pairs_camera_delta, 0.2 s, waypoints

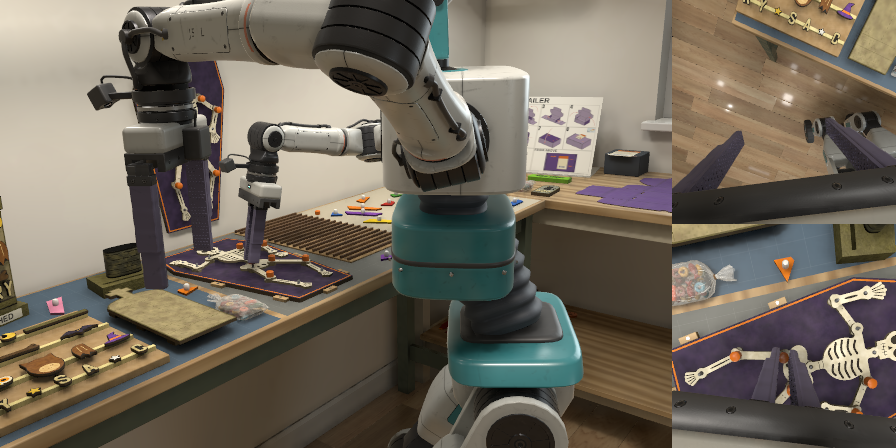R -183 70 1400, -14 98 17, -46 -22 86, 15. L -187 41 782, 4 96 27, 18 -27 95, 128. Base. Camera 478, -4 -96 -27

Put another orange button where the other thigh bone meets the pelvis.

R: position x=+0 y=+6 z=+2 grip=-15 | L: position x=-1 y=+0 z=-1 | base forward=+0 left=+0 turn_left=+0.0
